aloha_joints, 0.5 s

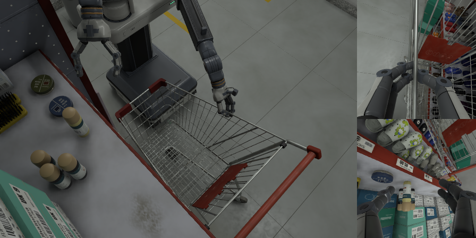R joints 35 130 127 -5 -86 -85, 519 -529 1286, 52 -47 -71, 67 74 0, 90, tips 0 -54 146, 12 53 147, -12 53 147. L joints -26 84 221 -11 -46 130, 777 -142 855, 62 -14 -77, 8 -97 24, 0, tips 0 -1 142, 12 -9 145, -12 -2 145. Torso joints 597. Camera 1051 -699 1974, -33 31 -89, 69 73 0
[-0.450, 1.473, 0.221, -0.200, -0.804, 2.273, 0.00, 0.000, -0.001, 0.142, 0.012, -0.009, 0.145, -0.012, -0.002, 0.145, 0.620, 2.272, 0.127, -0.084, -1.495, -1.485, 0.72, 0.000, -0.054, 0.146, 0.012, 0.053, 0.147, -0.012, 0.053, 0.147, 0.597]

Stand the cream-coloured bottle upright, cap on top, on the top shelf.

[-0.449, 1.475, 0.231, -0.191, -0.805, 2.269, 0.00, 0.000, -0.020, 0.129, 0.012, 0.010, 0.136, -0.012, 0.014, 0.135, 0.619, 2.272, 0.127, -0.084, -1.495, -1.485, 0.72, 0.000, -0.054, 0.146, 0.012, 0.053, 0.147, -0.012, 0.053, 0.147, 0.597]
